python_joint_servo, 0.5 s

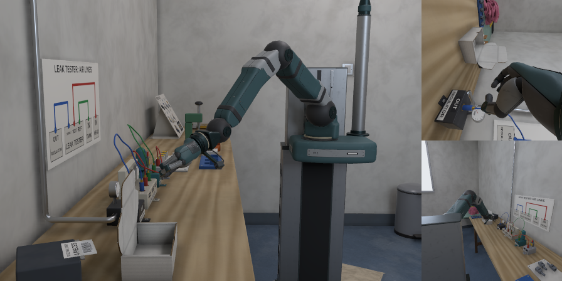R joints 42 47 89 -26 -53, 612 -515 131, 15 -77 -62, 97 -1 25, 10, tips 18 29 107, 17 65 108, 6 44 75. Torso joints 585. Base. Camera 1775 -272 414, -98 -9 -15, -9 100 0
arm.servo_j([0.728, 0.820, 1.554, -0.451, -0.919])
arm.gripper.move(0.010)
arm.move_thumb(0.018, 0.029, 0.107)
arm.move_index(0.017, 0.065, 0.108)
arm.move_middle(0.006, 0.044, 0.075)
torso.move(0.585)
base.move(0.000, 0.000, 0.000)

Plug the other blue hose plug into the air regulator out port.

arm.servo_j([0.716, 0.792, 1.586, -0.452, -0.918])
arm.gripper.move(0.011)
arm.move_middle(0.006, 0.044, 0.074)
